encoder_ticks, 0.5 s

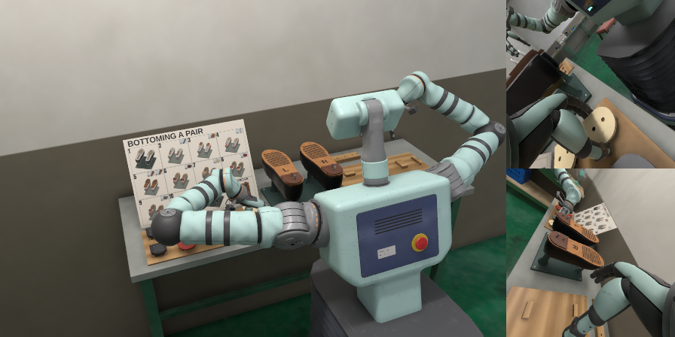R joints 71 89 -12 122 -96 98 154, 437 -224 228, 0 0 -100, 57 82 0, 81, tips 12 -10 103, 18 88 104, 3 89 105. L joints 43 93 -29 129 -80 69 108, 392 234 19, 0 0 -100, 5 100 0, 53, tips 13 -7 104, 18 -73 105, 3 -74 105. Torso joints 119. Base. Camera -710 601 913, 82 -27 -51, -33 -94 -4
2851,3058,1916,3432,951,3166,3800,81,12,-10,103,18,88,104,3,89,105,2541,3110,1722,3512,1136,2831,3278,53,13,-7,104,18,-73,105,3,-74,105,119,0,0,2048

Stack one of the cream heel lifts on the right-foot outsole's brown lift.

2851,3058,1916,3432,951,3166,3800,81,12,-10,103,18,88,104,3,89,105,2671,3124,1780,3507,1187,2955,3329,39,14,-21,103,18,-63,105,3,-68,104,119,0,0,2048
